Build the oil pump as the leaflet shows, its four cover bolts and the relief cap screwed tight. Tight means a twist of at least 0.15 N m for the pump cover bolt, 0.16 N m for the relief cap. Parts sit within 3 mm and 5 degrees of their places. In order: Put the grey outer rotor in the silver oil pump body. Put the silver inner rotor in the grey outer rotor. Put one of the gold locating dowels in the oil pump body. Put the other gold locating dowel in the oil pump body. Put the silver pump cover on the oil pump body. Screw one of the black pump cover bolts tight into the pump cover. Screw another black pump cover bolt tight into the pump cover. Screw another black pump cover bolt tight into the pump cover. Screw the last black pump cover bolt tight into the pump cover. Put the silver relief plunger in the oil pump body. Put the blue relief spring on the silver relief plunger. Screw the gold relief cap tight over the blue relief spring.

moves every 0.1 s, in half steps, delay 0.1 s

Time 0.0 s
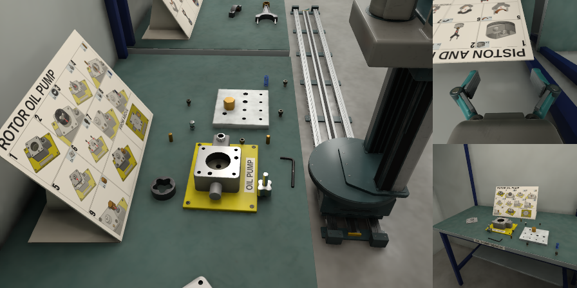C542 R428586587500600500490500401096e452536582

hold
R508498498
R522498495
R551494487
R582490478500498500500
R608490464
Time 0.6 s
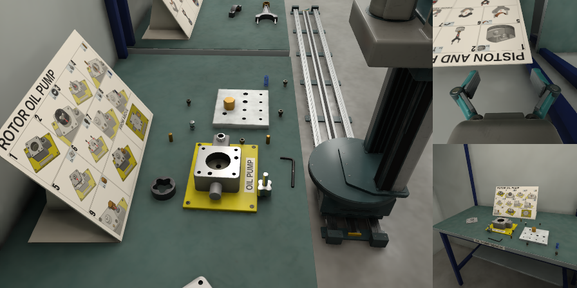C542 R433585586500600500490500401096e458535581

R620492448
R616498429500498500500
R606502411
R590508394500496500500
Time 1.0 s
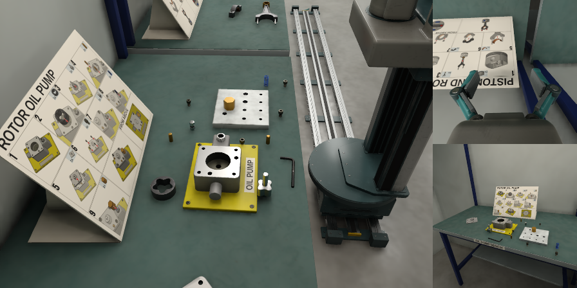C542 R452584577500600500491500400096e477535571

R575514382
R557518373
R541522367498496499476
R529524364
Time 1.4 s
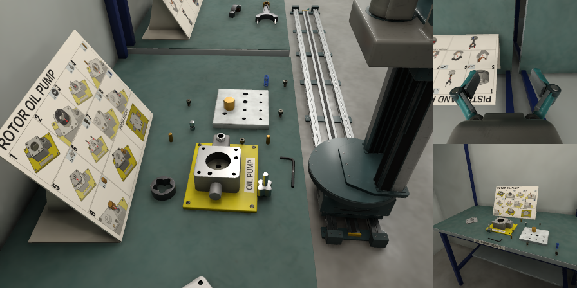C542 R464586558499600500493500400096e489538553

R519528361
R510528360500498500500
R506530359500498500500
R500528361
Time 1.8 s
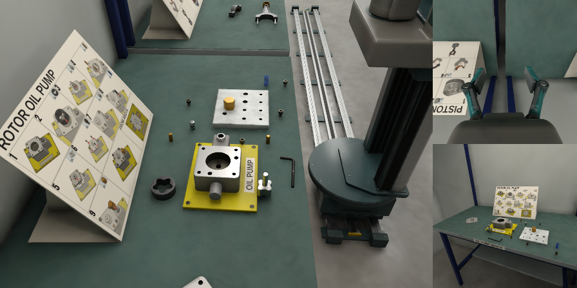C542 R467591535500600500494500400072e491542533

R497530361498498499500
R496530360498496499500
R496530360
R499530360
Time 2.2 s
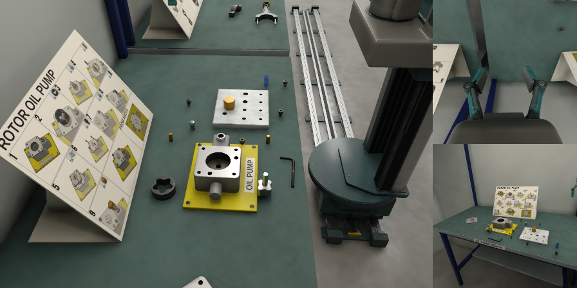C542 R467596512500600500496500400072e490546513

R497528361500498500500
R497530361
R496530360499496502500
R496530360
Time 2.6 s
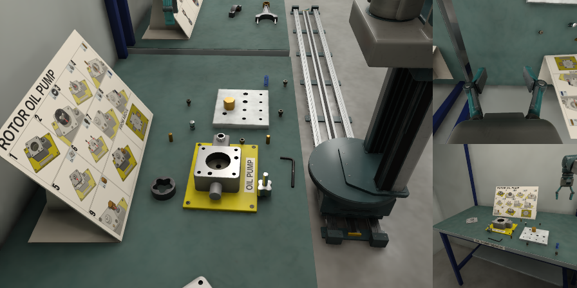C542 R467601489500600501497501400072e490550493

R499530360
R497530361498498499500
R497530361498498499500
R497530361
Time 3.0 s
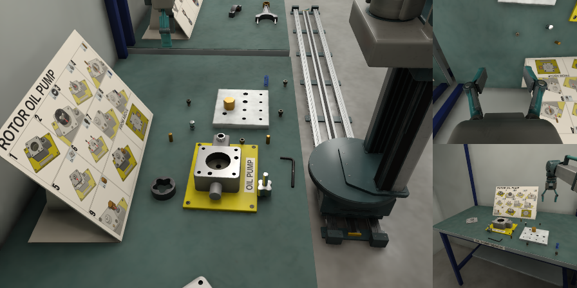C542 R466606466500600501499501400072e488555473

R497530361500498500500
R497530359500496500500
R496530360
R496530360
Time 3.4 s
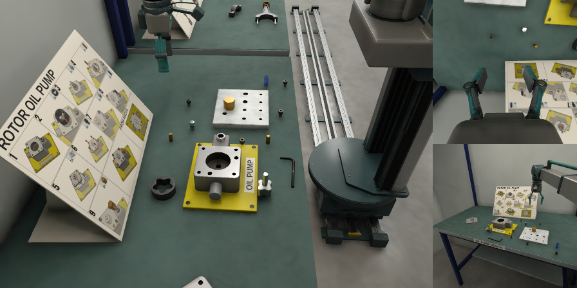C542 R466611443500600501500501400072e487559452

R497530361497498501500
R497530361
R499530360498496499500
R497530361
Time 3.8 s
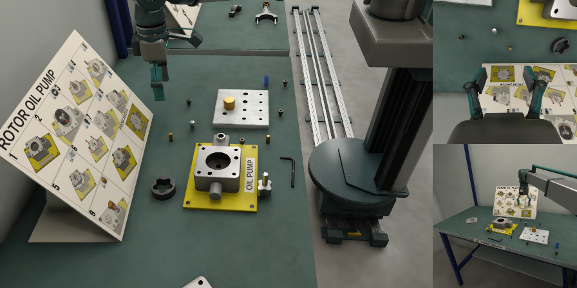C542 R465616420500600500501500400072e485563431

R496532360
R497536361499498502500
R496542363499498502500
R498554376
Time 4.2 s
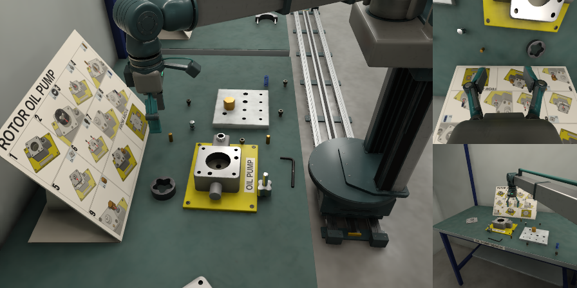C542 R465621397500600500503500400072e484568410

R498568390500498500500
R498572421
R500564451
R499542478
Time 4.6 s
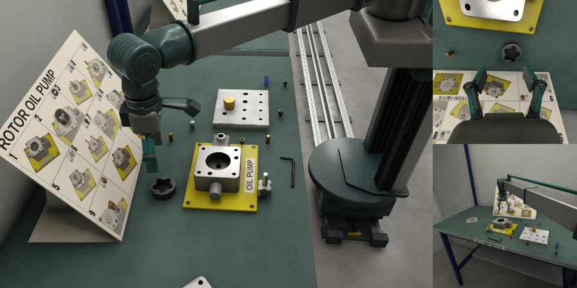C542 R464632379500600501504501400072e483578395

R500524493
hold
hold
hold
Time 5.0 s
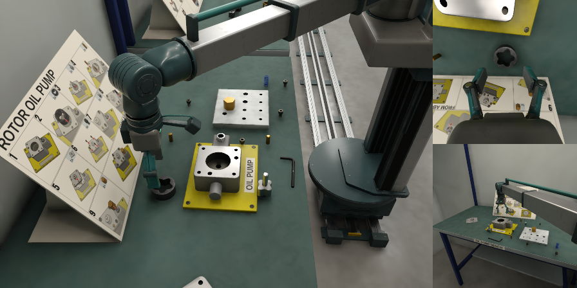C542 R464636378500600500504500400072e483580394

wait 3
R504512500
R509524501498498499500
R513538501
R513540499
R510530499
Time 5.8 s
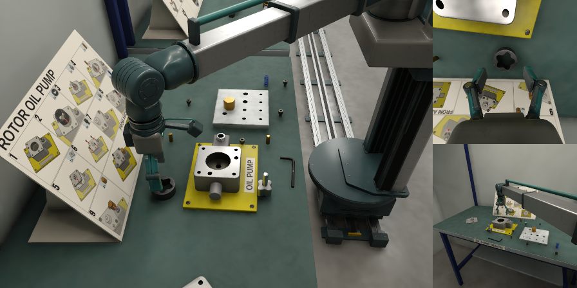C542 R466640378500600500505500400072e484585395

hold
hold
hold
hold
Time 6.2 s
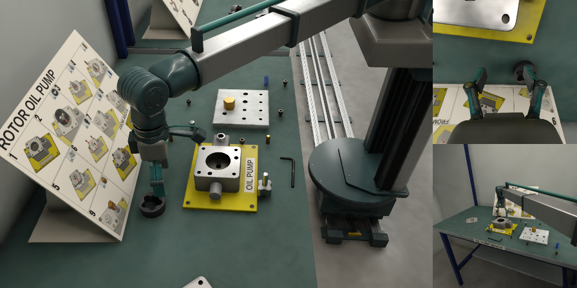C542 R467643378501600500505500400072e485586395

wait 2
B500504500
B500516500
B500528500
B500532499
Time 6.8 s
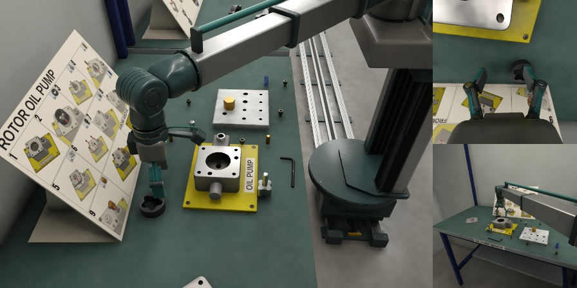C542 R466643373500600499505499400072e484586390

B500523499
hold
hold
hold
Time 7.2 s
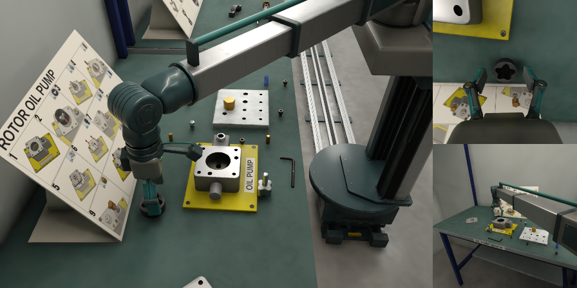C542 R465643367501600500505500400072e483586384

hold
hold
hold
R494498498500492500500
R486498496502484501500
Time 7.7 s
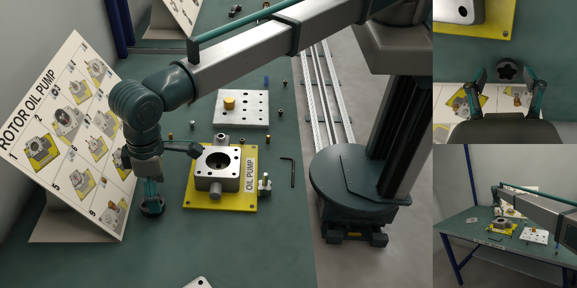C542 R465643367501600500505500400072e483586384

R482500495502478501500
R482502495502478501500
R488502497
R492502497500492500500
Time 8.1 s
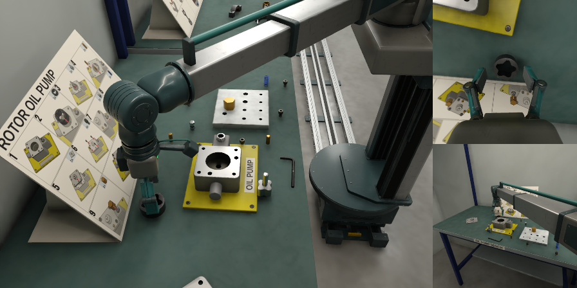C542 R463643366500600500516500401072e481586383

R498500499
hold
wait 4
R500508500
R500514500
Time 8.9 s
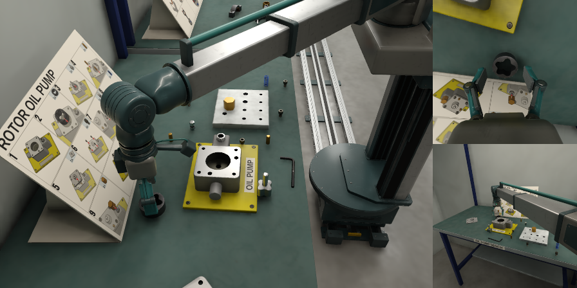C542 R462643366500600500518500402072e481587383

R501520498
R501520498
R501516498
R500512500
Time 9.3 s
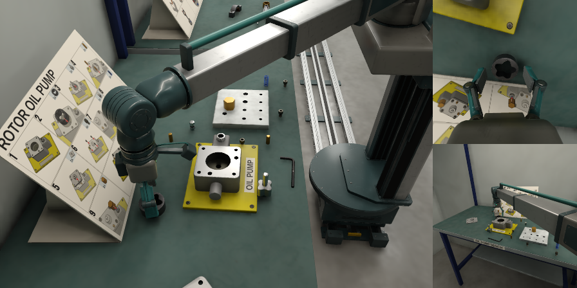C542 R462646366500600500518500402072e481589382

hold
hold
R500502500498500499460
R500502500498500499460
